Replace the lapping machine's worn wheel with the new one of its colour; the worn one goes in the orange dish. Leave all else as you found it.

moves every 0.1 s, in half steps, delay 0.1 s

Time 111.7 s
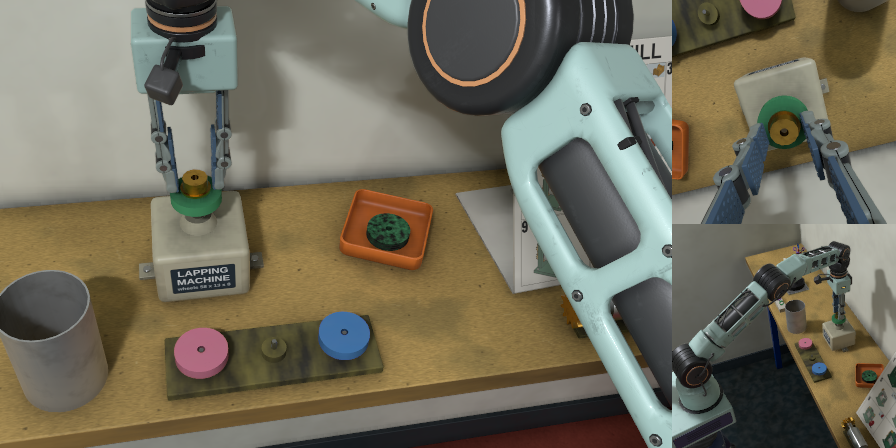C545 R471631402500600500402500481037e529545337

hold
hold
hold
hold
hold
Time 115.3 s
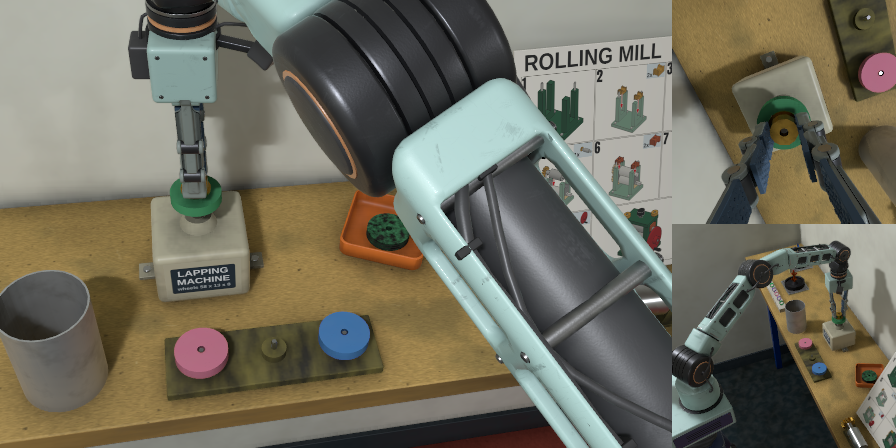C545 R471631401500600499501499400026e511547325

R500500500500574500500
R500500500502540500510
R500500500502516500500
hold
hold
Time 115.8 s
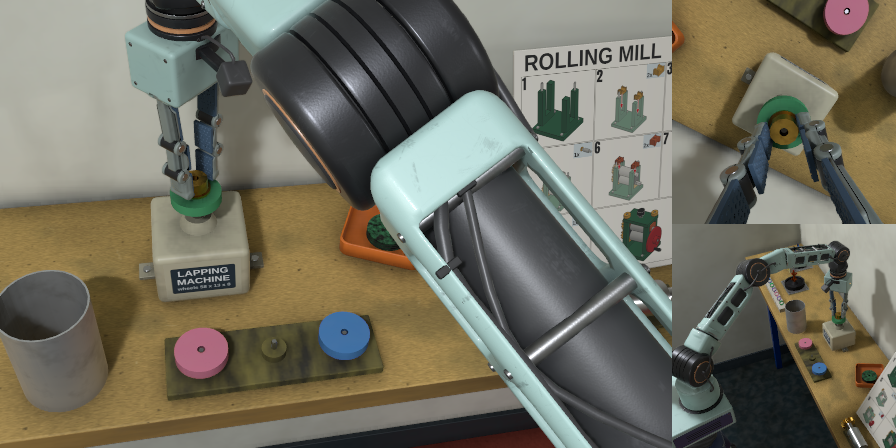C545 R471631401500600500445500416033e509547323

R500500500
hold
hold
R500500500500454500500
R500500500500408500500
R502500500500392500500e508496506
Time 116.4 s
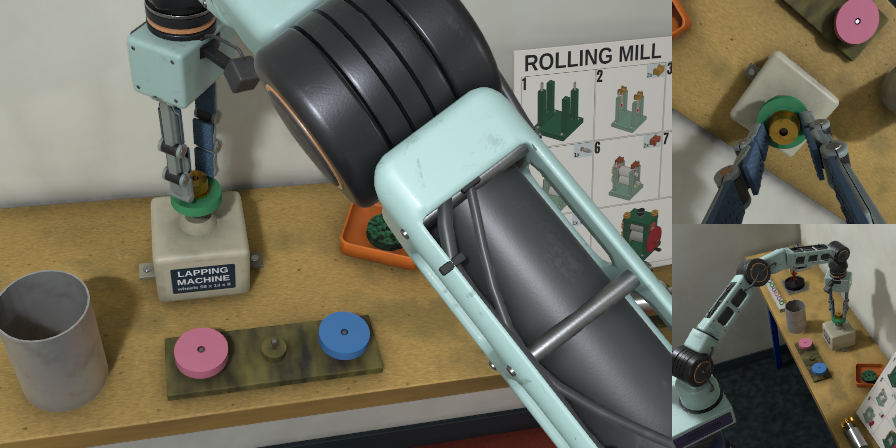C545 R471631401500600500477500403037e510546324

R500500500500392500500
R500500500500392498500
R500498502500392500500
R500500500500392500500
R500500500500392500500
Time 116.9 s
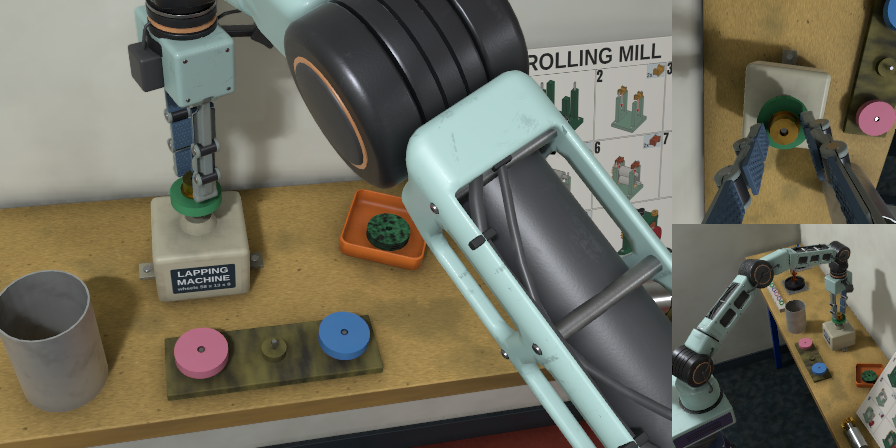C545 R471631401500600500572500431037e513545326

R500500500500392500500
R500500500500392500500
R500500500500392498500
R500500500500390498500
R500500500500392500500
